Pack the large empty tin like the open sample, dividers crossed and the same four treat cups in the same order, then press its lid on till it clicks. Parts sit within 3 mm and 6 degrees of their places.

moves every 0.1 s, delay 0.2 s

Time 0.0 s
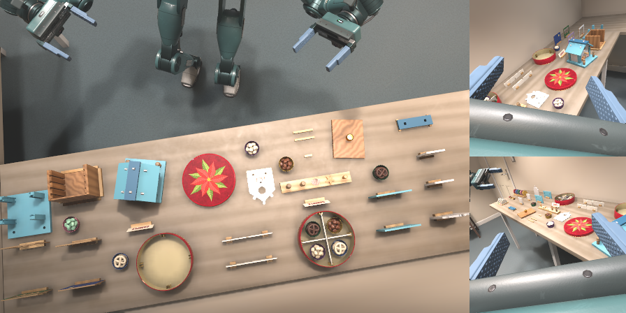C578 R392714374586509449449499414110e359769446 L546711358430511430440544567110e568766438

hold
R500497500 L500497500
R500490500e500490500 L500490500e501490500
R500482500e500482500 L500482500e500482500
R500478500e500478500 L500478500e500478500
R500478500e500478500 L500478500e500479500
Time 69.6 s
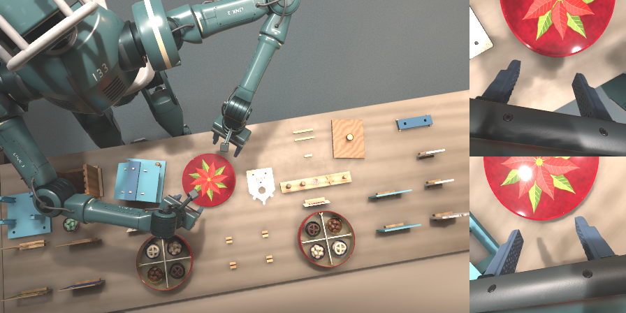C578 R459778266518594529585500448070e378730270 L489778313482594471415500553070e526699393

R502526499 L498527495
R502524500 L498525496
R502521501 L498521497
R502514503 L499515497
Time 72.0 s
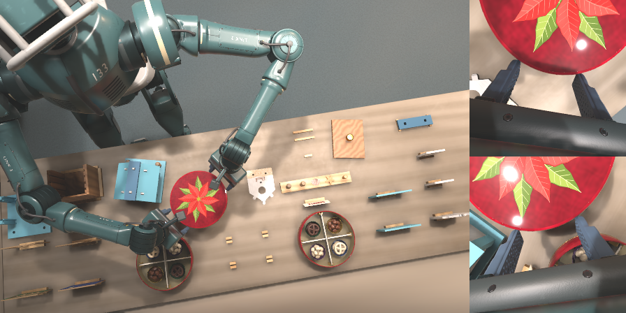C578 R448776250524595522567500426070e365730265 L484777284476595479433499574070e529711363

R492497484502508498500 L489496463497508502500
R492498484502507498500 L489497463497507502500
R493498484501507498500 L489497463498507501500
R493499483501507498500 L488497462498507501500
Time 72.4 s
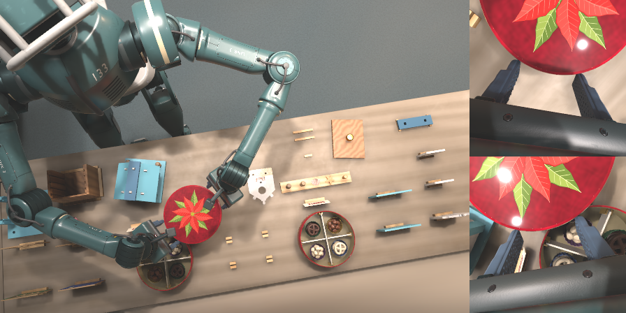C578 R442775241526595519558500419070e360729263 L482776270473595482442499581070e526715348

R493499483502507498500 L488498463497507502500
R494500484502507498500 L488499463497507502500
R494501484501507499500 L487500463498507502500
R494501483501507498500 L487500463498507502500
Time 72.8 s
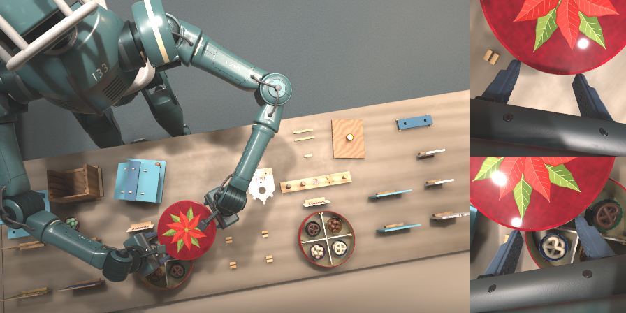C578 R436776232529595515548500412070e356728262 L479776256471595485452499588070e520717334

R494501483501507498500 L486501463498507502500
R495502484501507498500 L486501464498506502500
R496503485501506498500 L487501466498506502500
R498502489501505498500 L487501472498505502500
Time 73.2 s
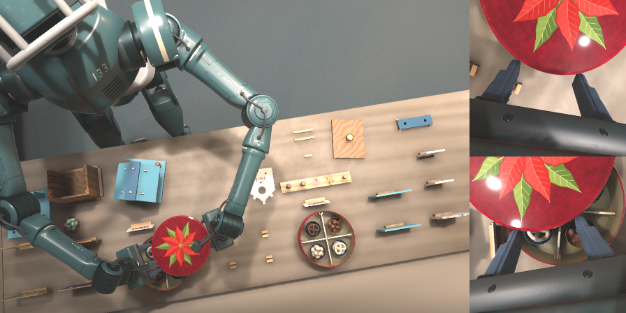C578 R430777222530595512537500407070e354728261 L476778242470595489463499593070e510718320

R501501493501503498500 L489501479498503502500
R504500499 L491499487
R506499503 L492498493498500502500
hold
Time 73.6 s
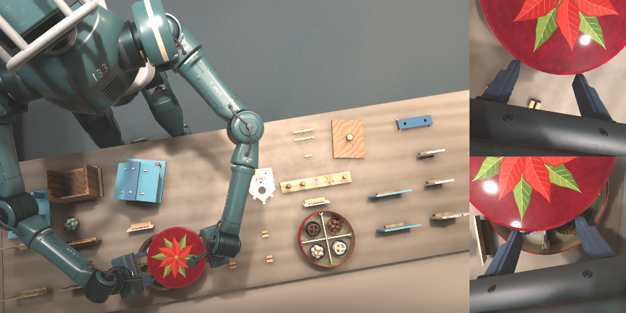C578 R427778217530595510531500405070e354727261 L474779234469595491469499595070e502719312

hold
R498500502 L484499493
R489502499 L475501491
R484503497 L470502490
R486504498 L471502490
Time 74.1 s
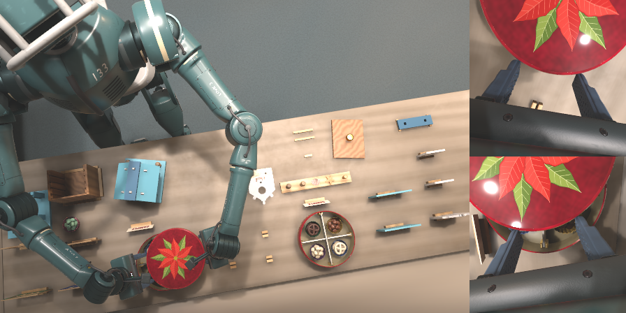C578 R425779216530595509531500405070e351728261 L472779233469595491469499595070e500719311

R492505500 L477504492
R498507502 L483506494
R503508503 L489507495
R506508504 L491508496
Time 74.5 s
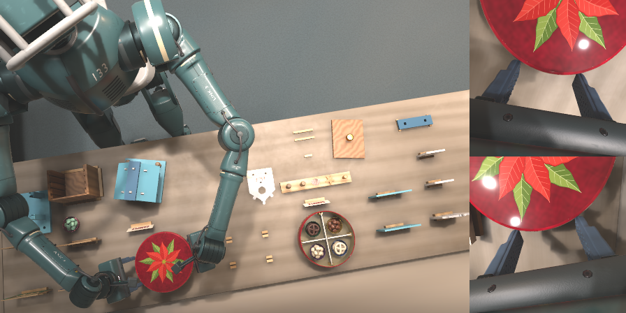C578 R417781214530595509531500405070e346729261 L464782230469595491469499595070e496721308

R507508505 L492508497
R507508505 L493508498
R504505503 L496504499
R501502501e501505502 L500500501
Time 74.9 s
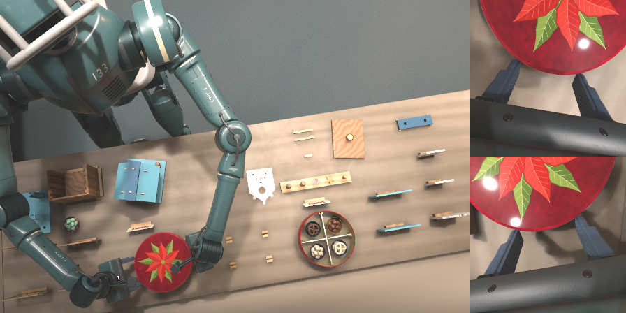C578 R416785214530595510531500405070e346730261 L463786230469595491469499595070e494722308

R497496499 L504494502
R496489498501500498500 L505488502
R504484501502500496500 L495484498498500504500
R516485506503500493500 L483485494497500507500
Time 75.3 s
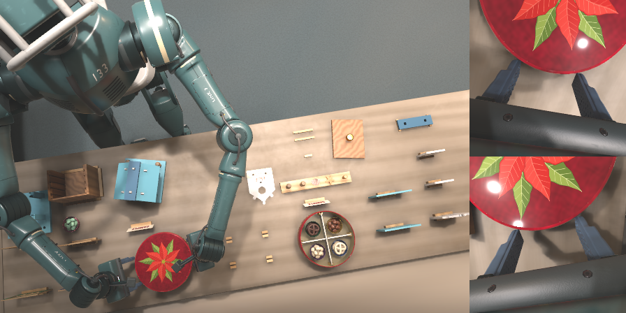C578 R415784214532594511532500405070e345731261 L464785231468594490469500595070e497722309

R523490508503500492500 L477491492497500509500
R522495508503501492500 L478496492497500508500
R514498505502500495500 L487498495498500505500
R504500502501500498500
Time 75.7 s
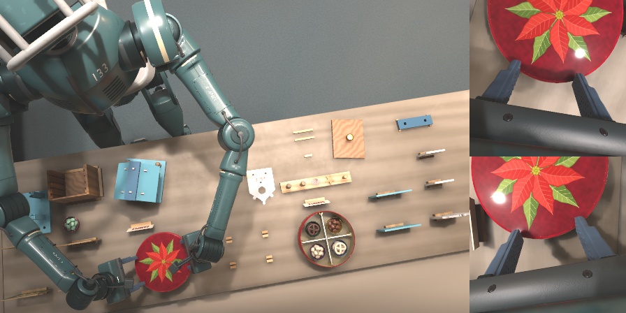C578 R422779216542590514532500405070e347731262 L457780228458590486469500595070e495723309

hold
hold
R500500500
hold
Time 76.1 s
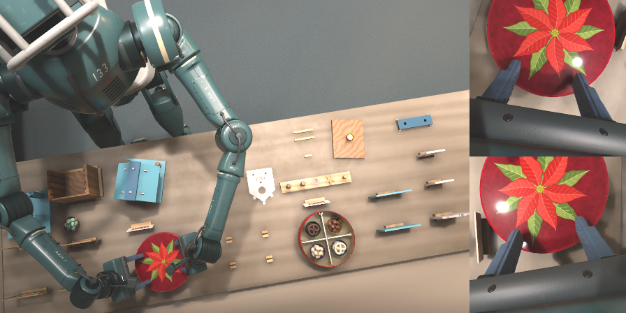C578 R425779217545588515531500405070e348731262 L454779228455588485469500595070e495723308

hold
hold
R500505500 L500505500
R500510500 L501510500
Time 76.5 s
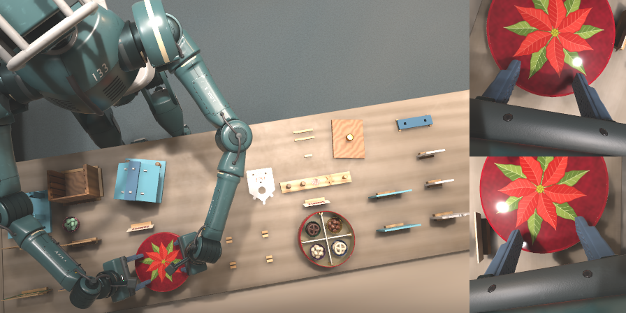C578 R425779217545588515531500405070e348731262 L454779228455588485469500595070e495723308

R500511500 L500511500
R500510500 L500509500
R500514500 L500513500
R500517500 L500517500
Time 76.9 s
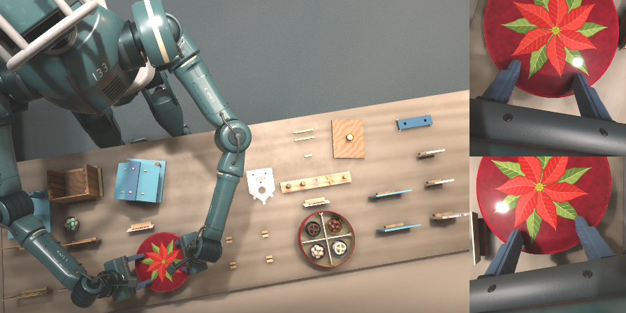C578 R425781217545588514531500405069e348732262 L455781228455588485469501595070e494724308

hold
hold
hold
hold
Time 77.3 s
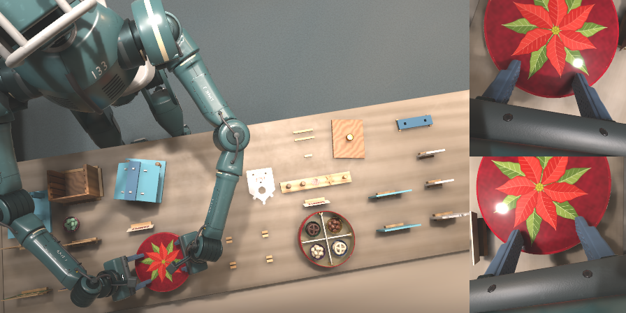C578 R425781217546588515531499405069e348732262 L455782228455588484469501595070e494725308

hold
hold
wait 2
R500507500 L500507500
R500495500500500501540 L501496500501500499540
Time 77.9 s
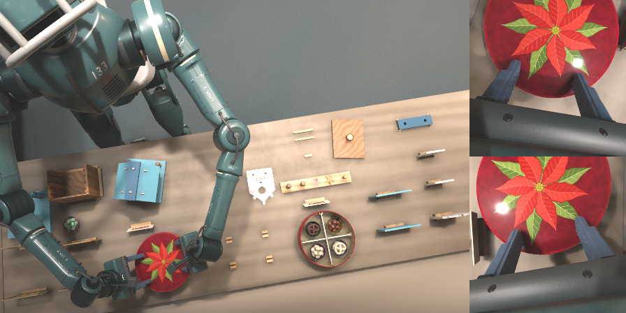C578 R425781217546588515531500405069e348732262 L455782228455588484469501595070e494725308

R498480500500500501500 L502481500
R494463500 L505466501
R485458501 L511459505
R475461501 L521461507
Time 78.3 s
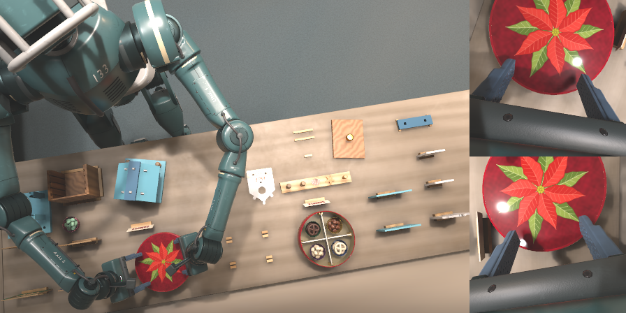C578 R423773217545588515531500405088e345729261 L456774228455588485469500595092e497721309

R465471503 L530469510
R459481504 L535479512
R463492504 L533490511e516491514
R471499502 L526498509
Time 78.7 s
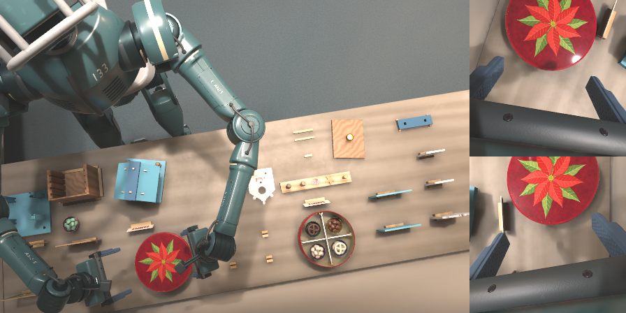C578 R409759218545588514531500405109e331726261 L468760232455588485469500595110e505715314

R484501501 L515501505
hold
hold
hold
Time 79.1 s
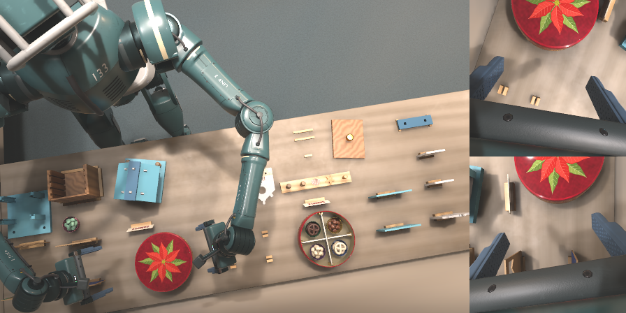C578 R401759219545588515531500405109e324726262 L475759234455588485469500595110e508713317

hold
hold
hold
hold
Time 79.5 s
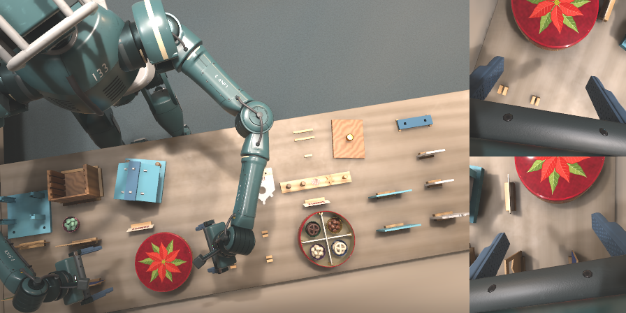C578 R401759219545588515531500405109e324726262 L475759234455588485469500595110e508713317

hold
hold
hold
hold
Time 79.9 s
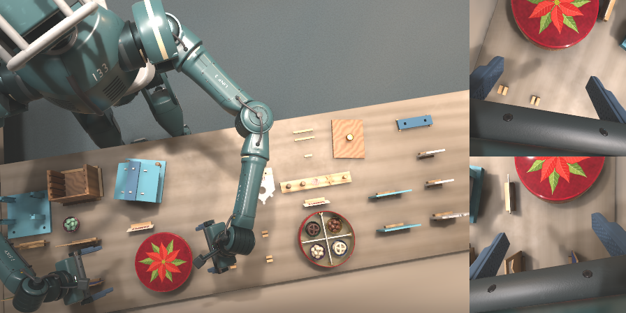C578 R401759219545588515531500405109e324726262 L475759234455588485469500595110e508713317

done
